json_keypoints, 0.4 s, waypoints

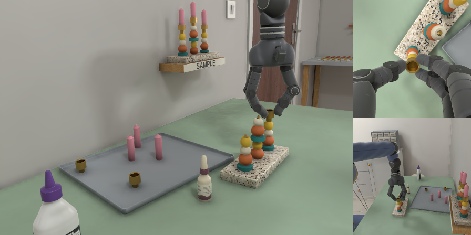R 566 -422 137, -1 0 -100, 94 35 -1, 16, tips 0 -22 176, 15 17 178, -15 17 177. Base. Camera 461 391 343, 40 -87 -27, -91 -41 -4
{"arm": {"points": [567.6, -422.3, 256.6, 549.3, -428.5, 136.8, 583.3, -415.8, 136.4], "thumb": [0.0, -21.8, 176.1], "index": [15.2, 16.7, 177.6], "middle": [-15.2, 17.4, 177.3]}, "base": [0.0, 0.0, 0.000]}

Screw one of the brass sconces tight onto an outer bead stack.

{"arm": {"points": [566.8, -421.7, 257.1, 554.9, -418.9, 137.2, 576.3, -422.5, 137.0], "thumb": [0.0, -16.9, 174.4], "index": [15.2, 13.6, 176.3], "middle": [-15.2, 15.2, 176.7]}}
